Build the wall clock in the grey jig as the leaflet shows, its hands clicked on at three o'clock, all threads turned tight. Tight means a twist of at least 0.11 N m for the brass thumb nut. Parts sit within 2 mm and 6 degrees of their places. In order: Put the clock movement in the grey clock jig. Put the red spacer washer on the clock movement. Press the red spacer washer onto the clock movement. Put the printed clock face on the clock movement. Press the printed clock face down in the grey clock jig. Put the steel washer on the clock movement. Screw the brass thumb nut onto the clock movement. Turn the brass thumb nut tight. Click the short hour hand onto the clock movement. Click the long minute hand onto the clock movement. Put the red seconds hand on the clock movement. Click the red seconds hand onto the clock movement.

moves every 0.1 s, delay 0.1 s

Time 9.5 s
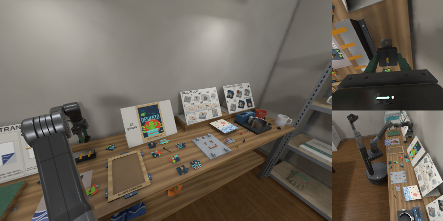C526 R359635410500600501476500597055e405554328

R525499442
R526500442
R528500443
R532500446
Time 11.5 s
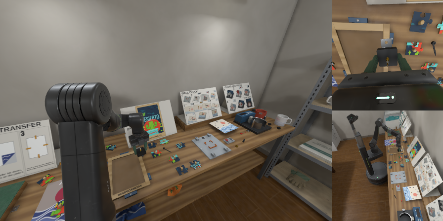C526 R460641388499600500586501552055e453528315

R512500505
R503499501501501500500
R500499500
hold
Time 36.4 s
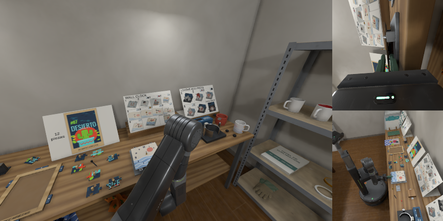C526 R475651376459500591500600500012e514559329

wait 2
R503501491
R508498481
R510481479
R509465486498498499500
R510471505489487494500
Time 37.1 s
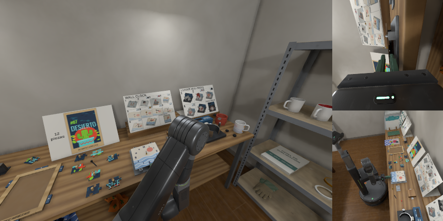C526 R478648370459500591500600500013e517555323

R513486523480475487500
R516497532476469481500
R518503531476468477500
R519505527478468473500
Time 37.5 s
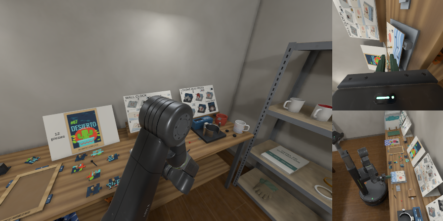C526 R484641377435530570521596479013e498535311

R519504524481468471500
R519504523485468469500
R520505524489467467500
R523504526494466466500
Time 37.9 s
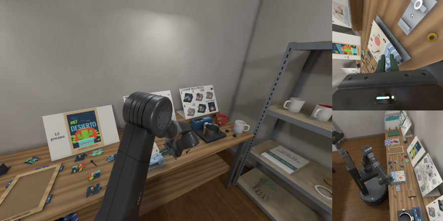C526 R494642388436573523569569477013e488536320

R525503528497467467500
R526502531501468468500
R526502532504470470500
R521501528505477477500
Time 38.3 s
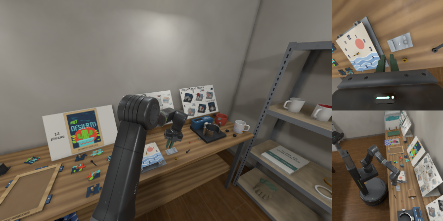C526 R505643401475597497595525516013e479541331

R515501521504484485500
R508502510502491493500
R502501502501497498500
hold
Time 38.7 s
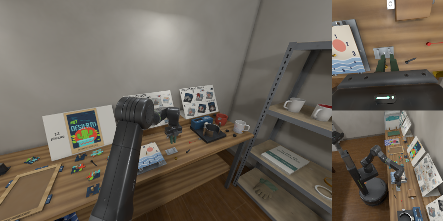C526 R512643411500600500591500541013e476544335

hold
hold
hold
R500501498
hold
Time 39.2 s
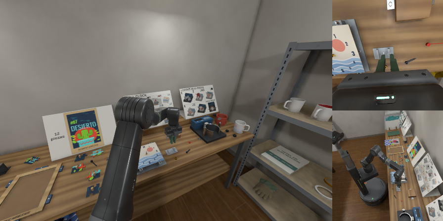C526 R512643411500600500591500541013e475544335

hold
hold
R502508497500500500516
R504517494
R505522494
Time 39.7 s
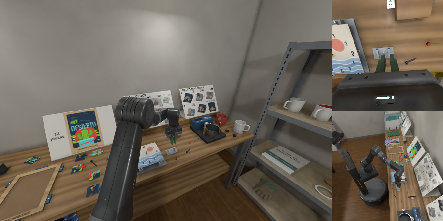C526 R513643410500600500591500541013e476544335

R504523495
R502519496
R500513498
R500506499
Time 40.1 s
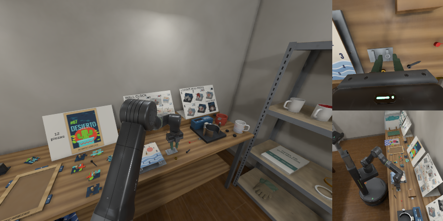C526 R515654408500600500591500541029e478547338

hold
hold
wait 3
R499498500
hold
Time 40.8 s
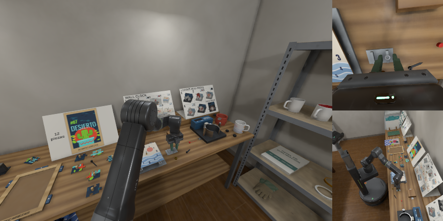C526 R515656408500600500591500541029e478548338

hold
hold
R500499499500500500483
hold
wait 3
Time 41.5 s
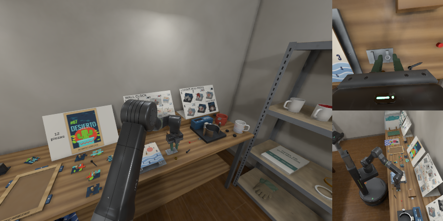C526 R515656408500600500591500541025e478548338

hold
hold
R500499500500500500495
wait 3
R499489499
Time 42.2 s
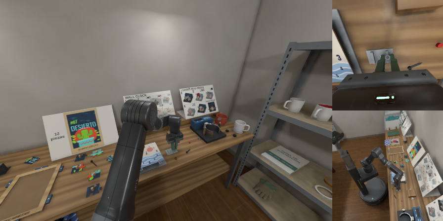C526 R515656408500600500591500541015e478548339

R498476498501499500500
R490464495501495500500
R479460492500489500500
R462473487499475500500
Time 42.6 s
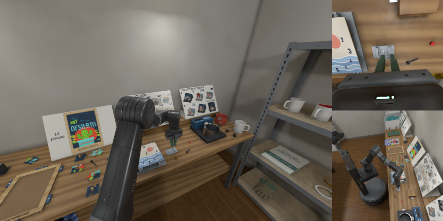C526 R512644407500600501589500546015e476543334

R448491482499462500500
R442500481500455500500
R443501481500453500500
R445502481500456500500
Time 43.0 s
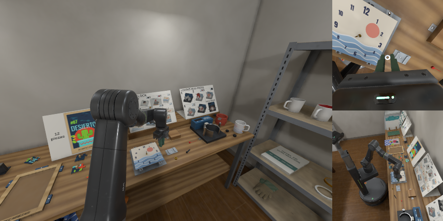C526 R490640400500600500549500587015e466535325

R448502482500461500500
R459501485500471500500
R473500490500483501500
R487500495500493501500
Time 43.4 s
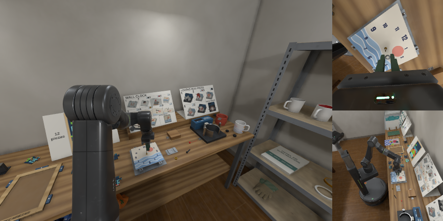C526 R470641393501600500499500600015e456530319

hold
R500499499500500500500
R500499499
R500501499
R500507499
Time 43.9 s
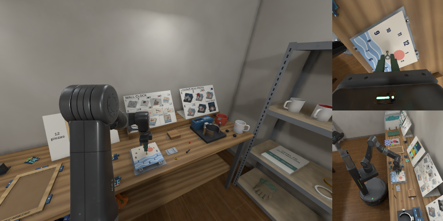C526 R468641393500600500496500600015e455529318

R500513498
R500515498
R500513499
R500511499
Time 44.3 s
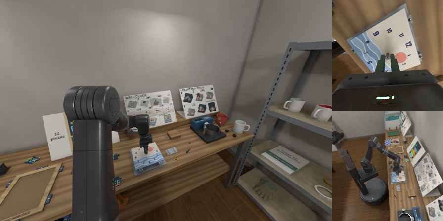C526 R468647393500600500496500600015e455531320

R500508499
R500504499
R500501499
hold
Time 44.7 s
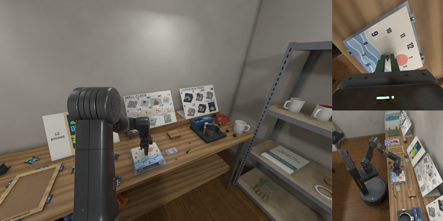C526 R468650393500600500496500600015e455532322

hold
R500502499
R500504499
R500503499
hold
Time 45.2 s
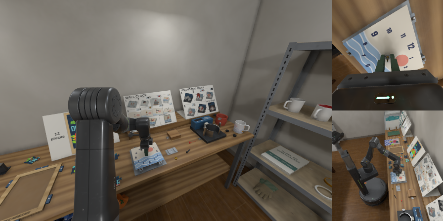C526 R468651393500600500496500600015e455533323

hold
R500499499500500500514
hold
hold
hold
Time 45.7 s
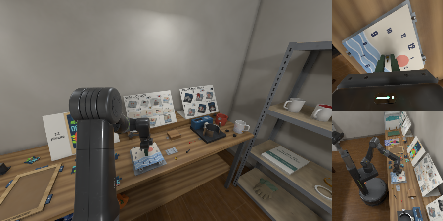C526 R468651393500600500496500600026e455533323

hold
hold
R499489499
R501478499
R512469498
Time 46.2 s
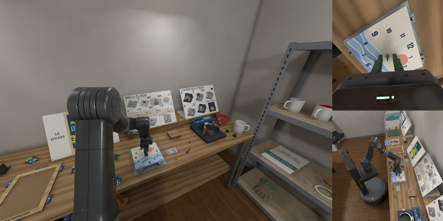C526 R468648393500600500496500600029e455532322

R525468498500501500500
R541482497500504500500
R553500496500505500500
R559509496500505500500
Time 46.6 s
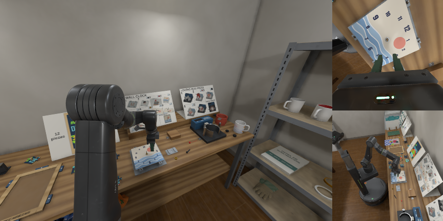C526 R482639392500600500500500600029e459529317

R559509496500506500500
R556509495500505499500
R552508496500504499500
R540506497500503499500
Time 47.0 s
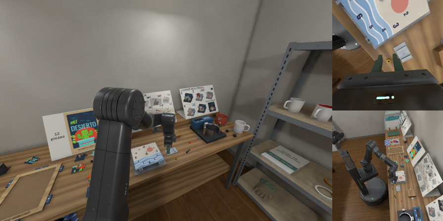C526 R504643391500600500506500600029e470532321

R526504498500502500500
R512501498
hold
hold
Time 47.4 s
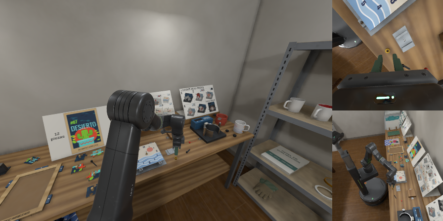C526 R517645390499600500509500600029e477535323

hold
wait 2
R499509499
R499518499
R500524500
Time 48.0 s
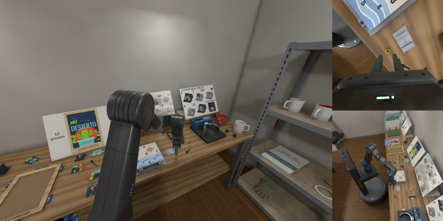C526 R517646390500600500509500600029e477535324

R500525500
R500521499
R499514499
hold
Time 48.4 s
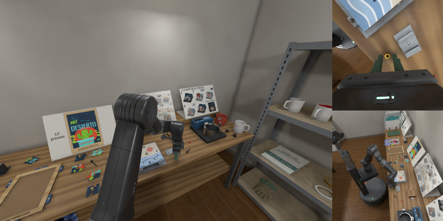C526 R517657390500600500509501600029e479539329

R499501499
hold
hold
R500499500500500499485
hold
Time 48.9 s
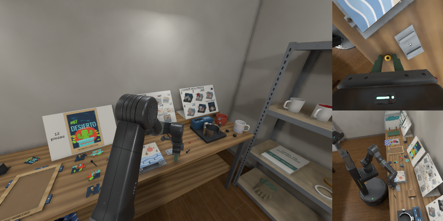C526 R516658390500600500509500600029e479540329

hold
hold
hold
hold
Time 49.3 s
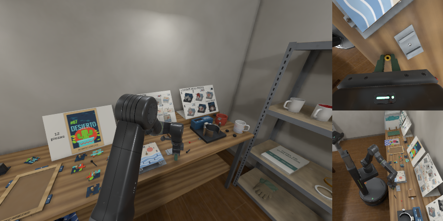C526 R517658390501600500509500600018e479540330

R500499499501500500496
hold
hold
hold
R499490499
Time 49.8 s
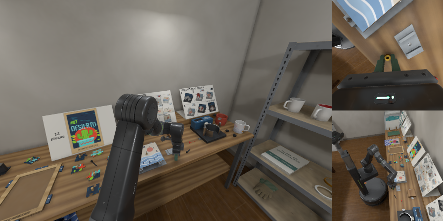C526 R517658390501600500509500600018e479540329

R499478499
R496464500
R490456500500497500500
R473465501499482500500
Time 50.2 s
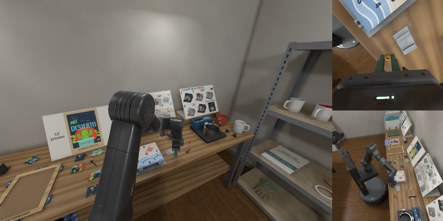C526 R515647390501600501509499600018e477536325

R456481502499466500500
R450494502499458500500
R451499502500455500500
R453501502500455501500
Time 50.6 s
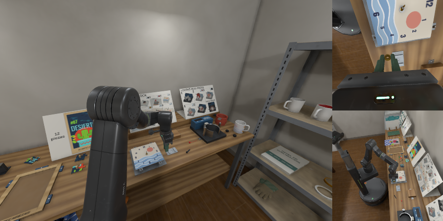C526 R500640391501600500467501594018e468531319

R454501502500456501500
R453501502500458500500
R454501502500461500500
R463500501500471501500
